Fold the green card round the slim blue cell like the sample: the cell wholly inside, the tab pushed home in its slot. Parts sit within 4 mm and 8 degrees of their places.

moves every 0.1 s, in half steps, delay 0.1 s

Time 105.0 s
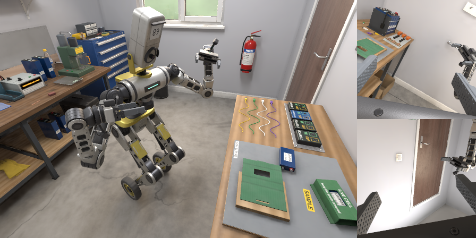C534 R463591405588507546454531583110e401655401 L539582497487507401404476511110e548650556

hold
R500496500 L500494500
R500482500e500482500 L500482500e500482500
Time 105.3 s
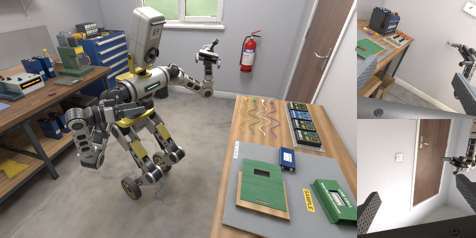C534 R463591406588507546454531583110e401655401 L539581497487507401404476511110e548650556

R500466500e500466500 L500466500e499466499
R500452500e499454499 L500454500e501454501
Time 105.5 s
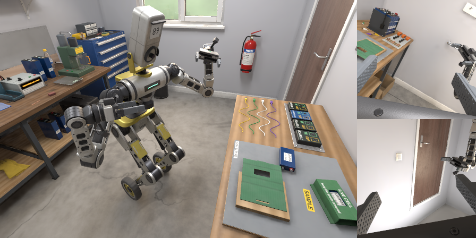C534 R463588405588507546454531583110e401653401 L539579497487507401404476511110e548648556

R500448500e500450494 L500448500e506448503
R500450500e499452496 L500450500e504450501
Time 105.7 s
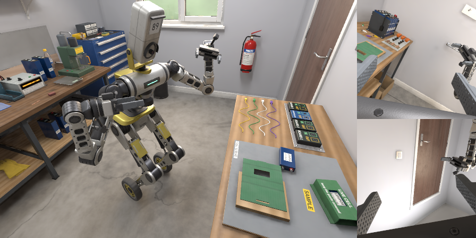C534 R463581405588507546454531583110e401645400 L539572497487507401404476511110e549640557

R500458500e500458500 L500456500e500458500
R500460500e500460503 L500460500e499460499
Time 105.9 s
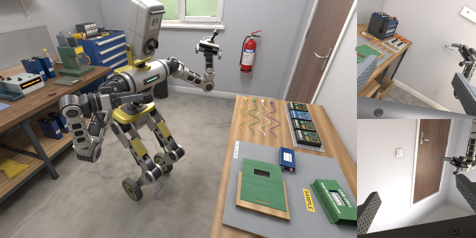C534 R463576405588507546454531583110e401640400 L539567497487507401404476511110e549635557

R500460500e501460501 L500460500e499460499
R500466500e501464504 L500466500e494468497
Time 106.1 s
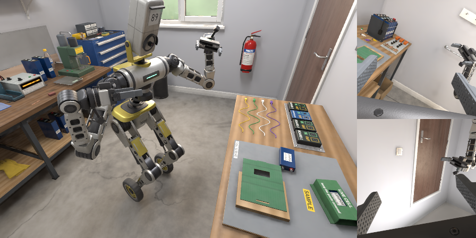C534 R463573405588507546454531583110e401638400 L539564497487507401404476511110e549633557

R500480500e501478507 L500480500e492482497
hold
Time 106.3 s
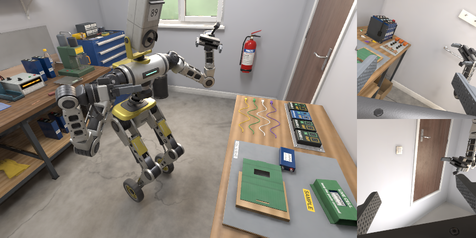C534 R463570405588507546454531583110e401634400 L539560497487507401404476511110e549629556

hold
hold
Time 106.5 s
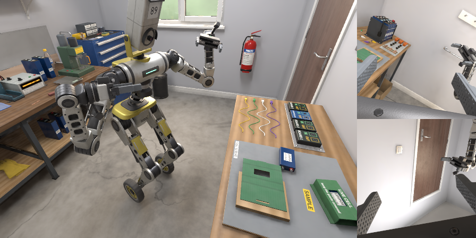C534 R463569406588507546454531583110e401633401 L539560497487507401404476511110e548629556

hold
hold
R500500500 B501500498
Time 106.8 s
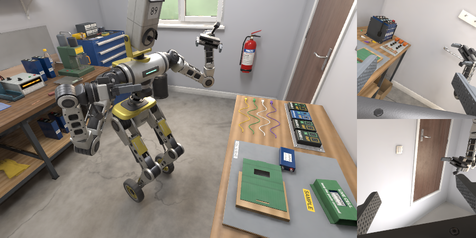C534 R463569406588507546454531583110e401633401 L539560497487507401404476511110e548629556

B503500491
B506500482
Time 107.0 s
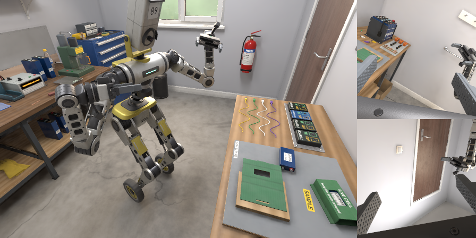C534 R463569405589507546454531583110e400633401 L539560497487507401404476511110e549628555

B509500472
R499500499 B511500463
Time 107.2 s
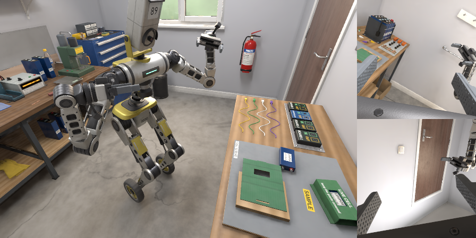C534 R461569404590507544456531584110e399633401 L540560494485507401404476513110e550628553

L500500497 B514499455
B517499448
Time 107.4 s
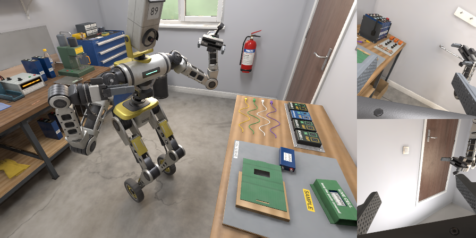C534 R457569402592507539461531587110e395633402 L541560488479507402405476518110e554628546

B519499441
B521499434
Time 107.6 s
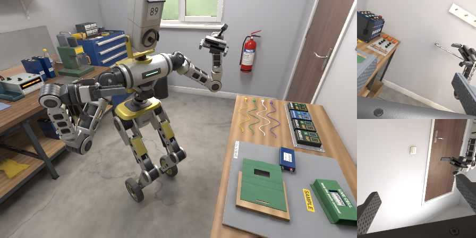C534 R452569399594507532467531589110e390633404 L541560478472507404406476525110e559628535

B522498429
R499500499 B524498424
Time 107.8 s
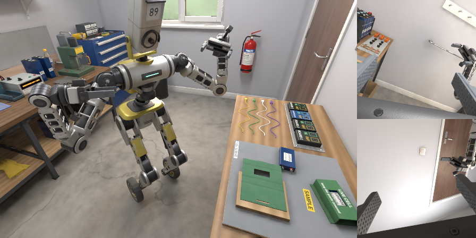C534 R444569395597507523476531592110e384633406 L541560466463507407409476534110e564628520

B525498421
B526498418
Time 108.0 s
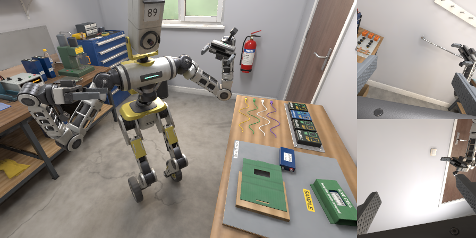C534 R435569392599507512486531594110e376633410 L539560451453507412414476544110e568628503

B526498417
L499500499 B526498416
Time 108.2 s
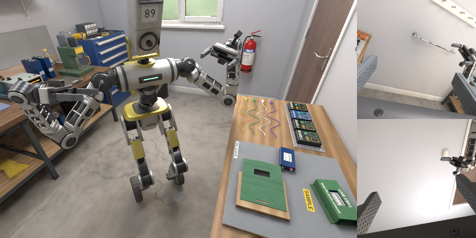C534 R425569390600507500498531595110e369633415 L536560436443507418420476554110e571628484

B526498417
B525498419
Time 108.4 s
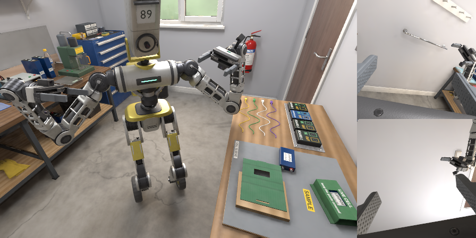C534 R415569389599507487510531595110e362633421 L530560421433507426427476564110e571628465

B525498422
B524499425
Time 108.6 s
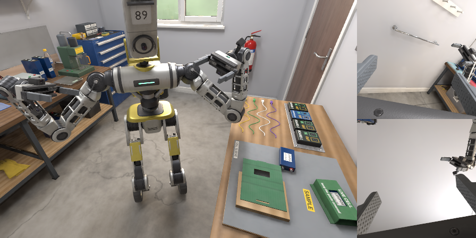C534 R402569390596507473524531592110e353633431 L521560404423507437438476574110e567628437

B522499430
L501500501 B520499436
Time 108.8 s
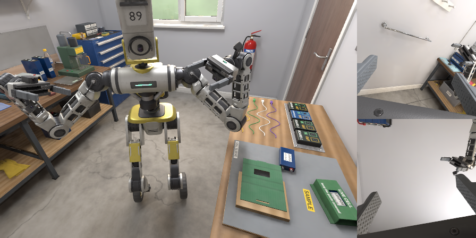C534 R393569392592507462534531589110e349633437 L512560392416507446446476581110e562628420

B518499443
B516499449
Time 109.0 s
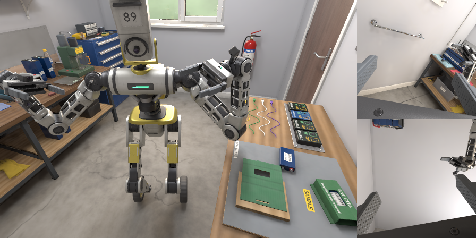C534 R386569394588507454542531585110e346633443 L505560384411507454454476585110e557628408

B513499457
B511499466
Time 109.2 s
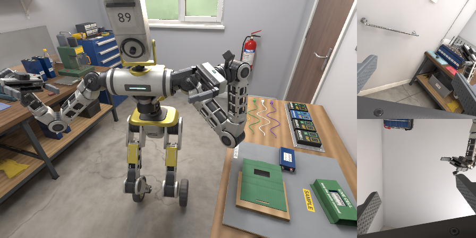C534 R380569396585507448548531582110e344633448 L498560377408507461460476588110e552629398

R503500500 L501500501 B508500475
B505500484
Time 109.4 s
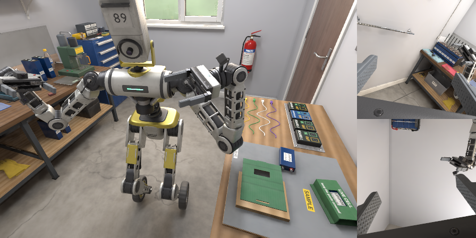C534 R376569398582507444552531580110e343633450 L493560374407507465464476590110e549629393

L504500501 B502500493
R500500500 B502500502
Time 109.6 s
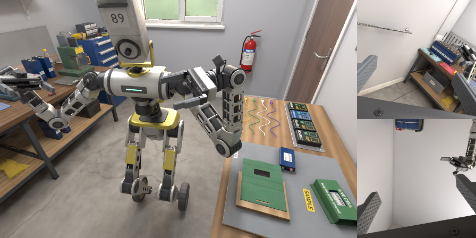C534 R375569398581507442553531579110e343633451 L491560372406507467466476591110e548629391

L500500500 B503500512
B506500521
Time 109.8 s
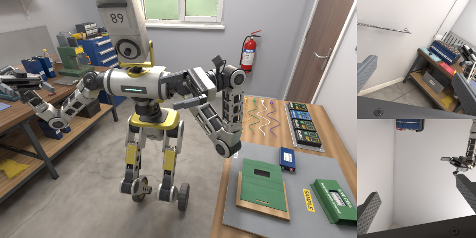C534 R375569398581507442553531579110e343633451 L492560372406507466466476591110e548629391

R501500499 L500500500 B509501530
B513501538
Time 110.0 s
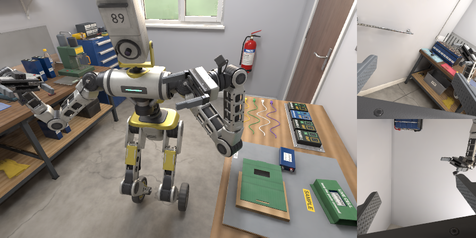C534 R377569395583507445551531580110e343633447 L494560372407507464463476590110e550629393

B515501547
B517500554
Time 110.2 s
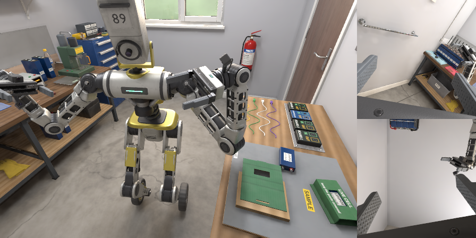C534 R381569388586507449546531583110e344633438 L499560372409507459458476588110e553629395

L501500501 B519501561
R501500499 B521501567
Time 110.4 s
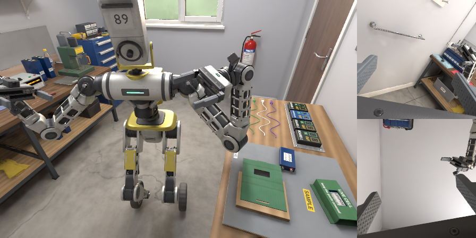C534 R388569376591507458538531587110e347633418 L507560372414507450450476583110e560629402

B522502572
B523502576
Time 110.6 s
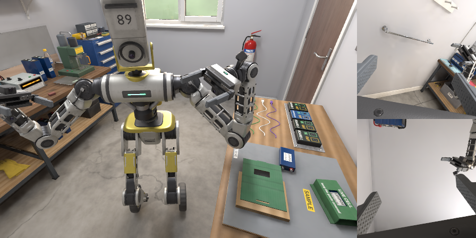C534 R394569367594507465531531590110e349633410 L513560373418507443444476579110e563629406

B524502580
B525502582
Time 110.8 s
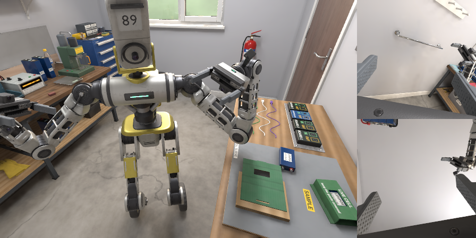C534 R407569353597507479518531593110e359633385 L525560376427507432433476570110e570629417

B526502584
B526502584
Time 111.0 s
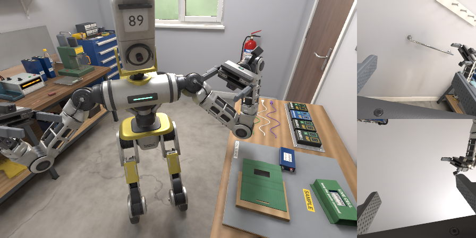C534 R417569345599507488509531595110e363633377 L532560378433507426427476564110e572629421

B525502583
B525502581
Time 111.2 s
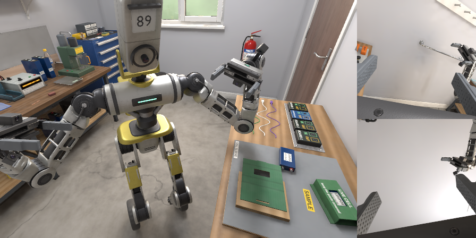C534 R431569336600507500497531595110e374633360 L541560383443507418419476554110e576629431

B524501579
B523501575
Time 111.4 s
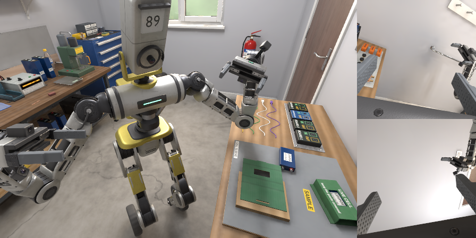C534 R446569328599507513486531594110e386633345 L549560388453507412413476544110e578629440

B521501570
B520502565
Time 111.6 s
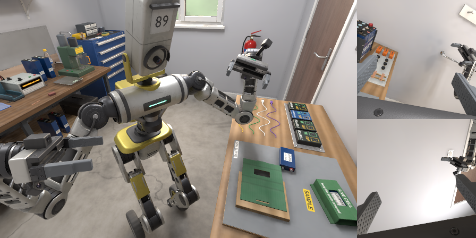C534 R464569322596507526473531591110e406633328 L558560395466507406408476531110e579629453

B518501559
B516501552
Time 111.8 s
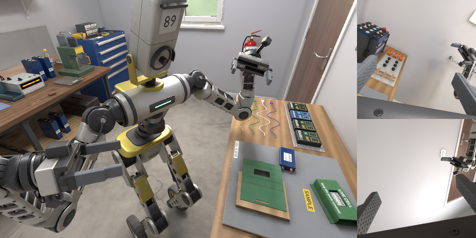C534 R474569320594507533466531589110e412633324 L562560400473507404406476525110e579629457

B514500544
B511500535
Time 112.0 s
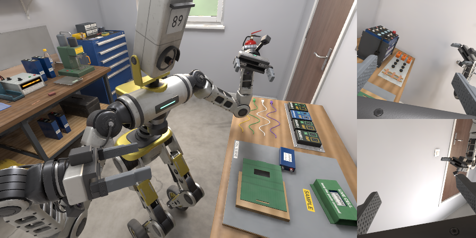C534 R485569318591507541459531586110e422633317 L566560405481507402405476517110e579629463

R499500499 B508500526
L499498499 B505500518
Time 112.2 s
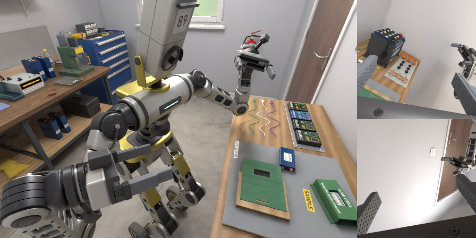C534 R494569317588507546454531583110e433633312 L569560409487507401404476511110e578629468

R497500500 B503500509
R497500500 L500500497
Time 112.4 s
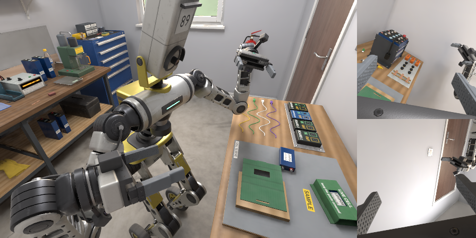C534 R496569317587507548452531582110e434633311 L570560411489507401403476509110e578628469

hold
hold
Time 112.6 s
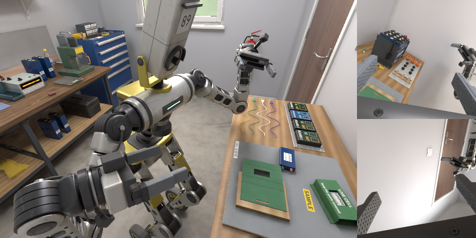C534 R496569317587507548452531582110e435633311 L570560410489507401403476509110e578628470

hold
R511510497494498500496 L510506490503502500500
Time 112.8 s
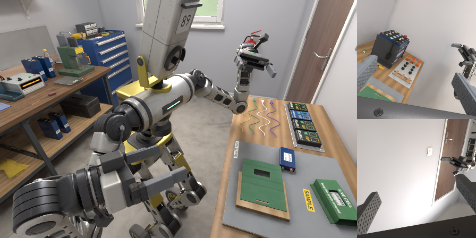C534 R496569317587507548452531582110e435633311 L570560410489507401403476509110e578628470

R526522495489496500487 L523514481507502499500
R545538492480492500500 L540528467514504497500
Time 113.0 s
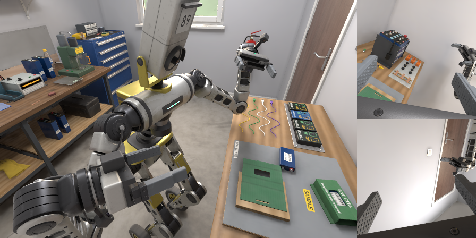C534 R497570317587508549452532581106e435633311 L571561410489508401403476509110e578628469

R560552493473490498486 L550540454518506496497
R574570496465486498500 L562554443523506495500
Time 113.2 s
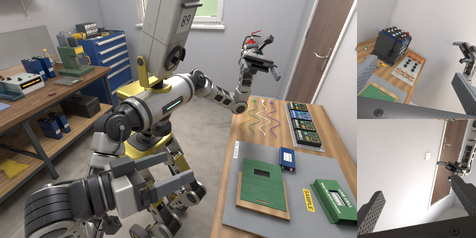C534 R501574316586511550450537578097e437634311 L575563406488512402403476509110e578628469

R579586501459480498487 L566570439527506493500e507492487
R580594509455476496500 L565584440531508492500e507494485
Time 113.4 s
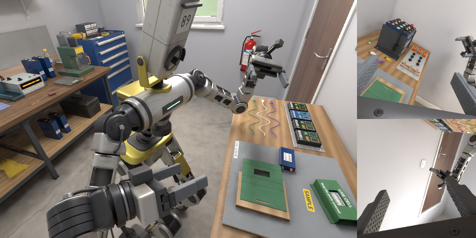C534 R509581315583517553446547570083e440635311 L581569400485520403403477510107e579627469

R577598517451474495485 L560592445533508491497e507494485
R572602523446470493500 L556600452533508488500
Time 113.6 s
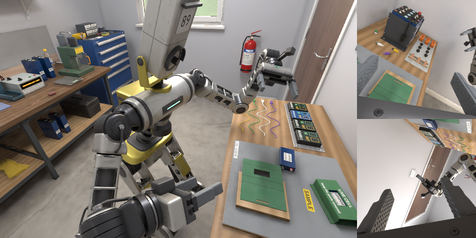C534 R518591316579524557441558556070e444637312 L588577394483532407403478510107e580627467

R566602528446466491486 L552608461533510485500
R556600529445464489500 L550612471534512484500
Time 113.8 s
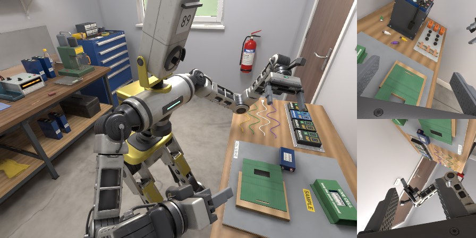C534 R527604319571536560437571532043e450639314 L595591388481546413402482512104e580626465

R547596532445462486487 L548616481536514482496
R539588532447458485500e528508512 L545618495536516479500e502496493
